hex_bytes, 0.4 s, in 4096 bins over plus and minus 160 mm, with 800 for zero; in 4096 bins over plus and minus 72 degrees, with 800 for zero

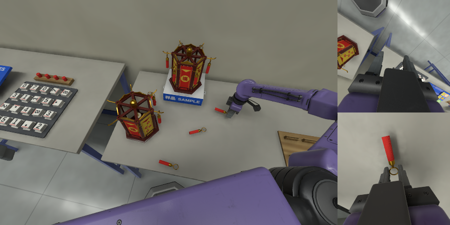R 347 674 426, 0 100 0, 45 0 89, 26. L -474 387 103, 0 100 0, -97 0 -24, 56. Base. Head -14 57. Camera 710, 0 84 54, 100 0 0

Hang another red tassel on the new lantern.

AE452B5738047FE568FED800800800800800800684800800800800800
